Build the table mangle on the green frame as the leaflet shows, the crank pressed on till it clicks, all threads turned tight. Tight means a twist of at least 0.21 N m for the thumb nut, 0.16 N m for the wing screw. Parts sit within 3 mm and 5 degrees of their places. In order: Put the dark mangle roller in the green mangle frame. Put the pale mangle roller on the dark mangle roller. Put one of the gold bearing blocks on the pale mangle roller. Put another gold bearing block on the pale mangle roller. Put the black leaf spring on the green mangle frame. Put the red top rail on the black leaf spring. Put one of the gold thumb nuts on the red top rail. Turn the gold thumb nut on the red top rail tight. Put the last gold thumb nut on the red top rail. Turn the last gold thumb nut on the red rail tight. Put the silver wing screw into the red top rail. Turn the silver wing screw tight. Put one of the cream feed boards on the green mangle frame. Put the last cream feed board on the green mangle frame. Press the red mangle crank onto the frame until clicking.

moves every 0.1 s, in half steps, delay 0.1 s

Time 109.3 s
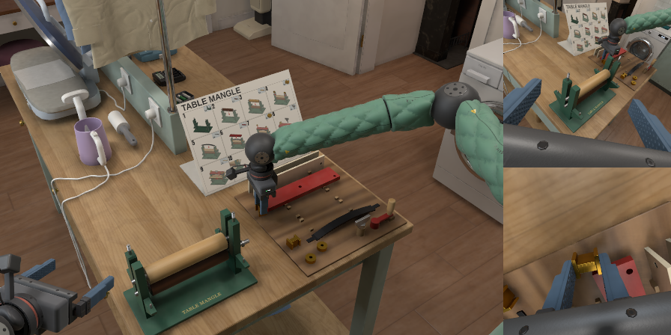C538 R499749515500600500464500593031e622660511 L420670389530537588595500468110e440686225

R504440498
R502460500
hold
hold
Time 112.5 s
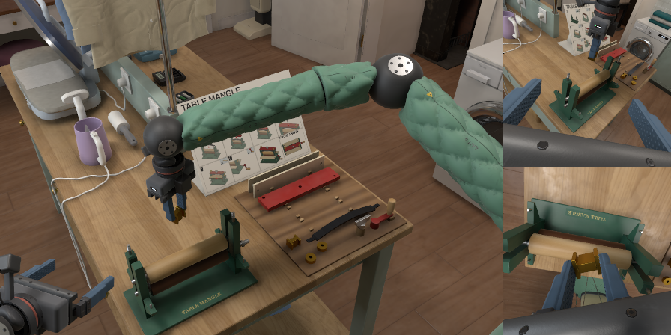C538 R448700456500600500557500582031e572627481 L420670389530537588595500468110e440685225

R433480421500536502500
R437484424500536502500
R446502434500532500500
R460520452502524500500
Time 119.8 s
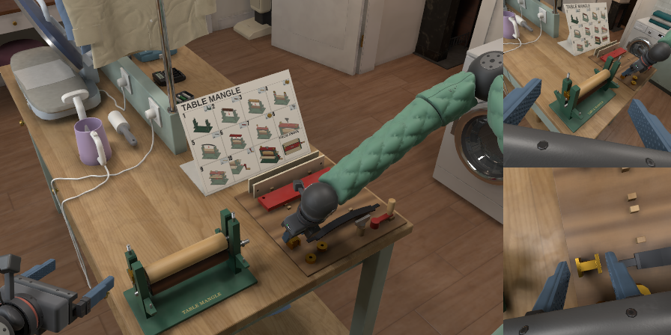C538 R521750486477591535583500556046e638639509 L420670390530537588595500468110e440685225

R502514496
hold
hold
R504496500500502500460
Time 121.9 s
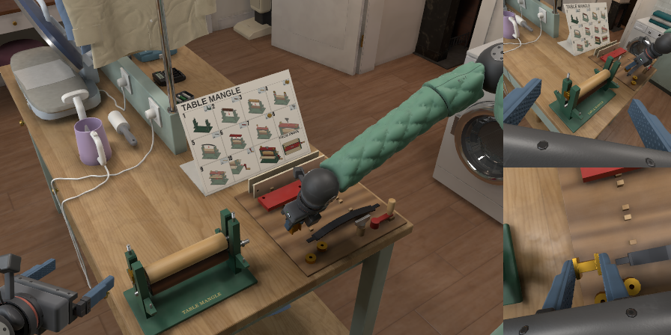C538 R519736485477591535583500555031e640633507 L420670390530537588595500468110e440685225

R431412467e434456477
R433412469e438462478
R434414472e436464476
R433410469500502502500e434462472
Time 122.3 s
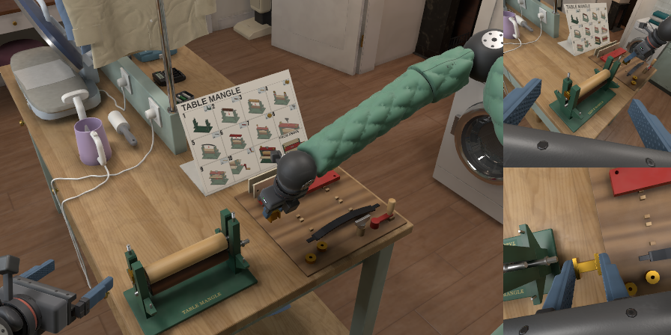C538 R504718479477591535583499555031e628622502 L420670389530537588595500468110e440685225

R435412470e434466472
R433412469e433470469
R433418469e431474469
R440458472e430490475
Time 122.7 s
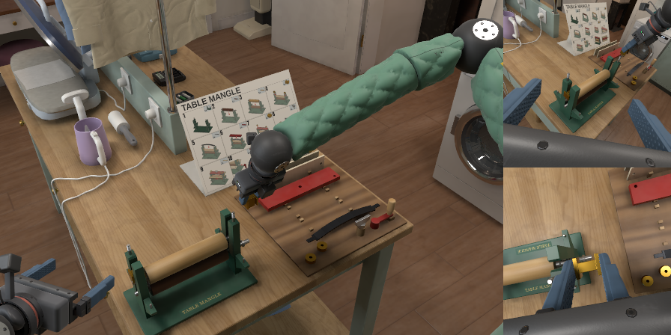C538 R490700472477591535584500554031e617614495 L420670389530537588595500468110e440685225

R452502477
R473546487
R492564495
R504548500
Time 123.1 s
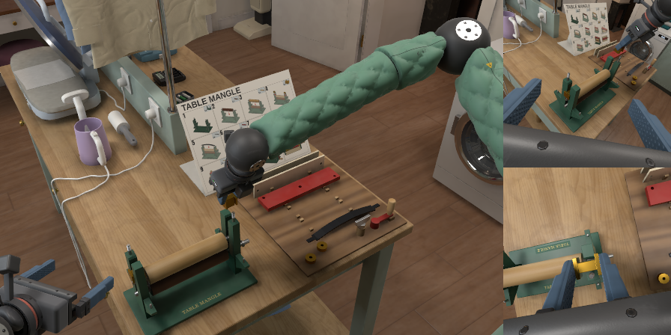C538 R479699467477591536584500554031e606613492 L420670389530537588595500468110e440685225

R506514501
hold
hold
hold
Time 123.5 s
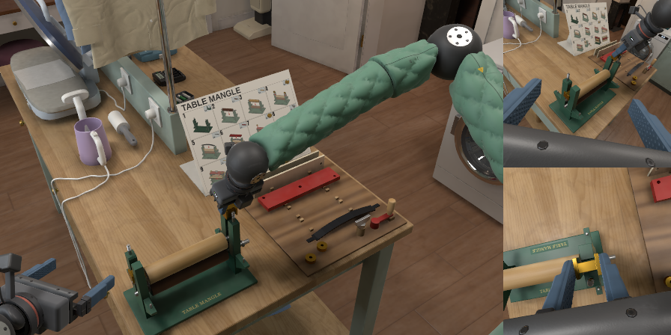C538 R479705468477591535584500555031e605616493 L420670390530537588595500468110e440685225

hold
R504510500
R504524500
R504548498e472526503
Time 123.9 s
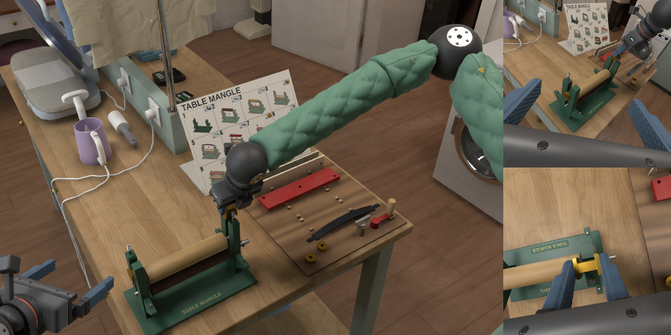C538 R479706467477591535584500555031e604617493 L420670389530537588595500468110e440685225

R502564498e465534505
R502564498e465538505
R504550500
R504524500
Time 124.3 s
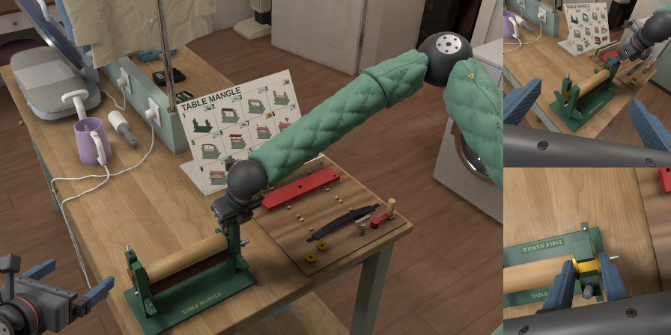C538 R479718467477591535584500554031e601622494 L420670389530537588595500468110e440685225

R504506498
hold
hold
R502498500500500500510
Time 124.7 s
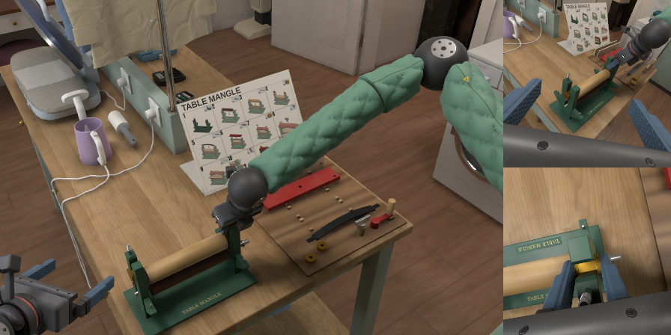C538 R479722467477591535584500555031e600624495 L420670389530537588595500468110e440685225

R502498500500500500508
hold
hold
R504488498
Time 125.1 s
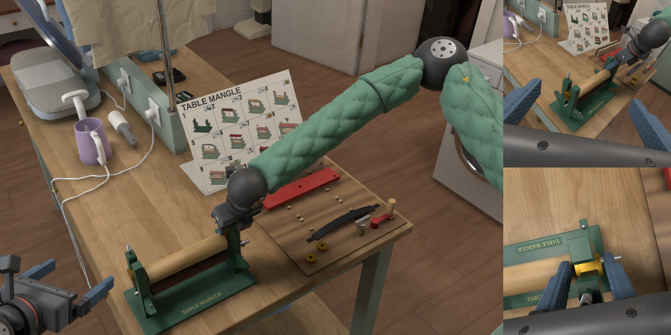C538 R479722467477591535584500555039e600624495 L420670389530537588595500468110e440685225

R504452500
R504410500e509464487
R508386503502498500500e521454486
R518392504502492502495e533462491
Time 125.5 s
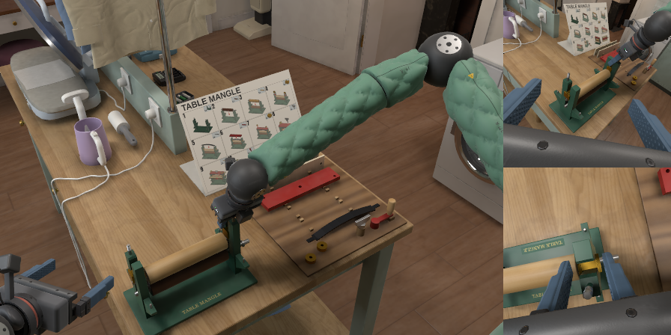C538 R479713468477591535584500554039e603620494 L420670390530537588595500468110e440685225

R537428516502480504500
R555466530501470508500
R565502536501464508500
R567522537501464510500e593542537
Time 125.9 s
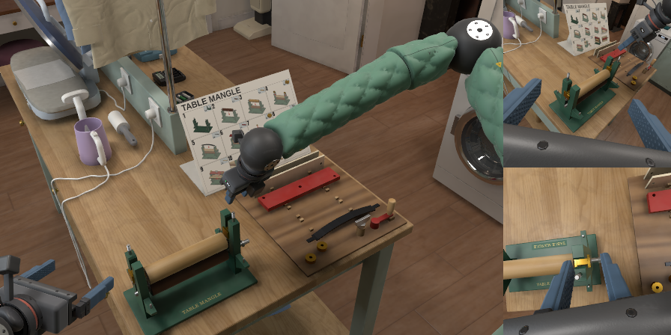C538 R485698470470589533576501565034e617615496 L420670389530537588595500468110e440685225

R565528532501464510500
R565530530501462508500
R568530529501462508500
R567530531501464508500e598558522
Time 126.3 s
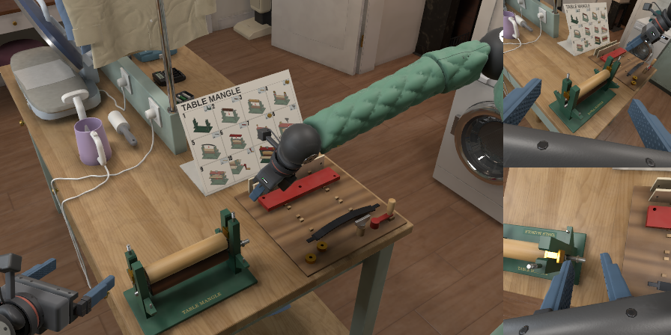C538 R499703478457587524556505583034e639624503 L420670390530537588595500468110e440685225

R567530533503464510500e595554513
R567532533503464510500e596556509
R567530531501464508500e592558505
R567530531501464508500e588558501
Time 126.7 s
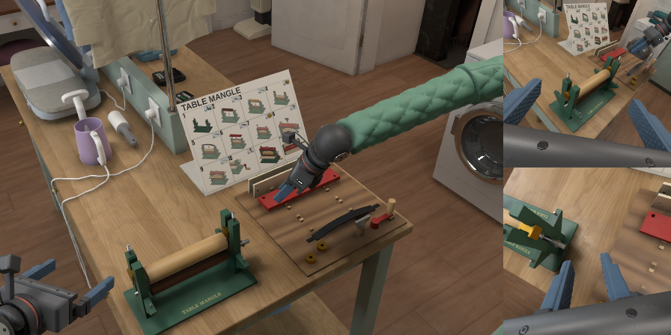C538 R512710485446583512532507595034e662635507 L420670389530537588595500468110e440685225

R569532531501462508500e589560497
R570528529501462508500e585556492
R570530529501462508500e579558490
R569530531503462510500
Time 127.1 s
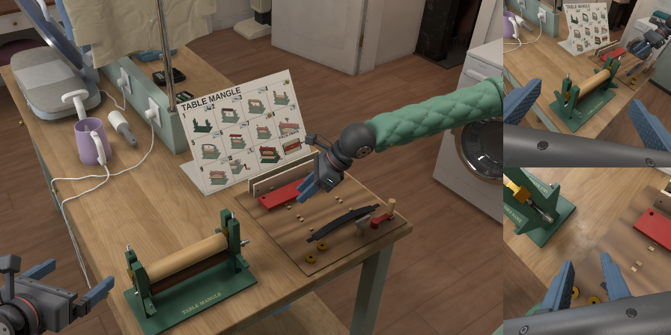C538 R526717492440580498505507600034e683647506 L420670389530537588595500468110e440685225

R569532531503462510500
R569530531501464508500
R570530529501462508500
R570530529503462510500
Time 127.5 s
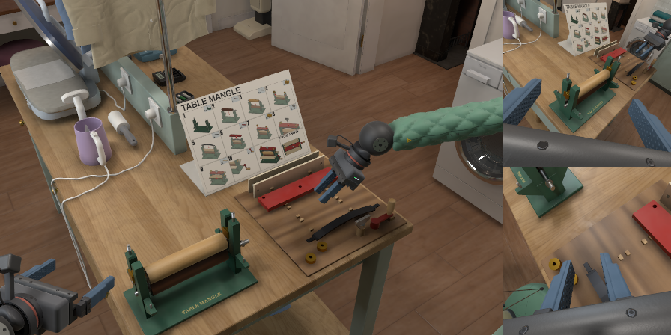C538 R540724498437576482478505597034e699660502 L420670389530537588595500468110e440685225

R572532529503462510500e544544482
R571536531503464508500e534536485
R556544524501470506500e517532494
R541548516502478504500
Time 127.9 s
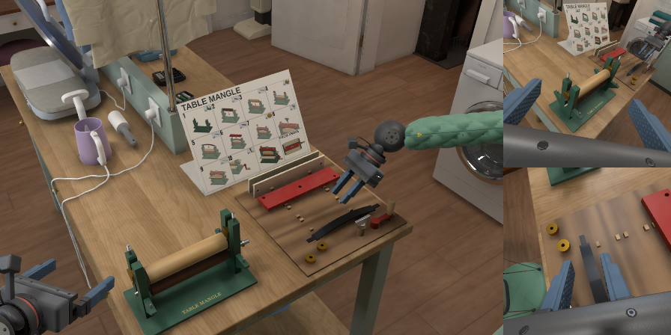C538 R554731505439572467453501588034e710670498 L420670389530537588595500468110e440686225

R521534508
R510512503500496502500
R502496498
hold
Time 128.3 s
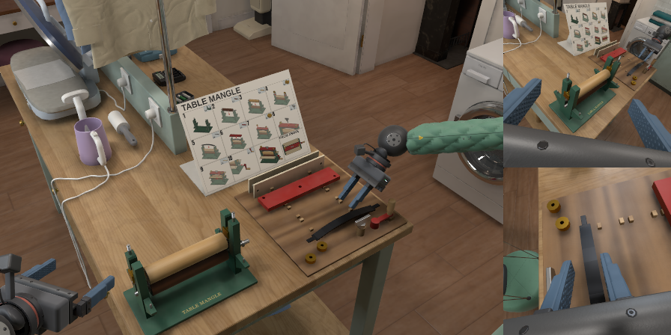C538 R559738508441571461445500583034e712674497 L420670390530537588595500468110e440685225

hold
hold
R502526500
R502552500
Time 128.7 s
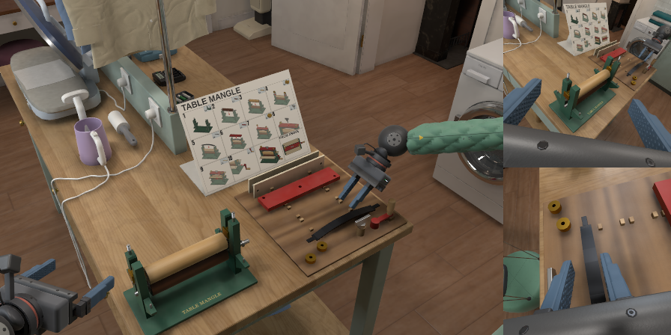C538 R559738507441570461445500583034e712674497 L420670389530537588595500468110e440685225

R502560500
R502552500
R502544498e483508510
R502538498e485508509
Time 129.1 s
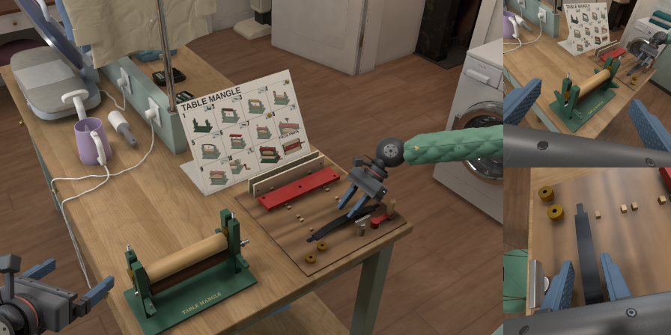C538 R559749508441570461444500583034e710678498 L420670390530537588595500468110e440685225

R504526498
R504512500
hold
hold
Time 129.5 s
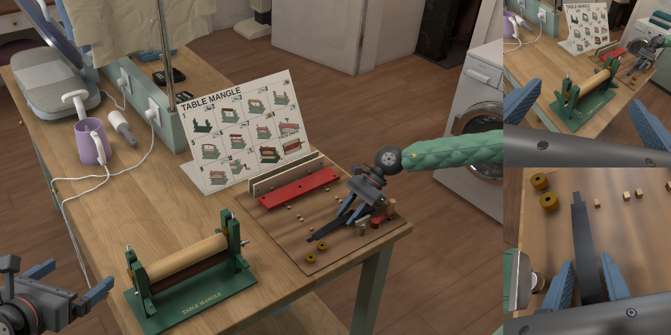C538 R559755507441570461445500583034e709679499 L420670389530537588595500468110e440686225

R502498498500500500466
hold
hold
hold
hold
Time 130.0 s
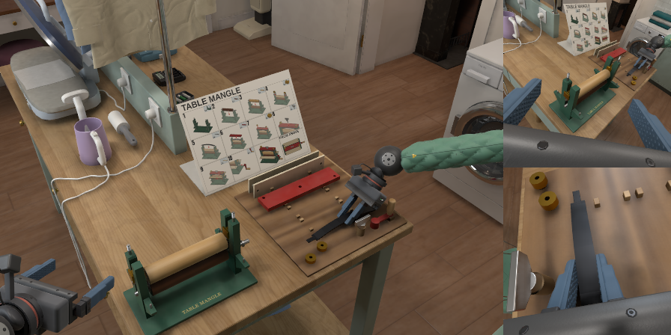C538 R559756507441571461444500583024e709679499 L420670389530537588595500468110e440686225

hold
R504496500
R504488500
R502474500
R502452500
R502432498
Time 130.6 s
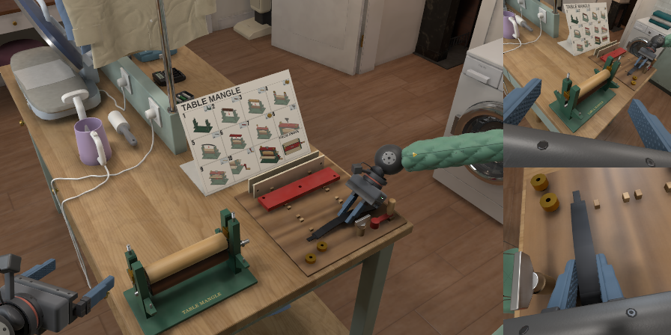C538 R559754508441571461445500583024e709678498 L420670390530537588595500468110e440686225

R502422498
R502428498500500500500e500476500
R502454500
R502482500
